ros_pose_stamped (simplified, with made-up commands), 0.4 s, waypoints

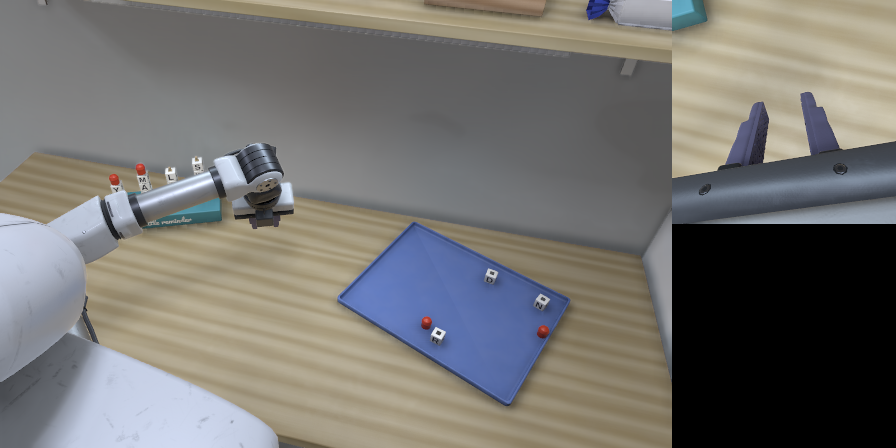R 792 127 125, 35 21 -91, 51 -86 0, 32. Base. Camera 91 -289 867, 69 26 -68, 36 -93 2
pose: {position: {x: 0.7922, y: 0.1274, z: 0.1255}, orientation: {x: -0.943, y: -0.260, z: -0.202, w: 0.055}}
gripper: {position: 0.0319}
base: {forward: 0.0000, left: 0.0000, turn_left: 0.000}

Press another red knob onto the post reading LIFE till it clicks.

pose: {position: {x: 0.7756, y: -0.0180, z: 0.0958}, orientation: {x: -0.945, y: -0.255, z: -0.198, w: 0.054}}
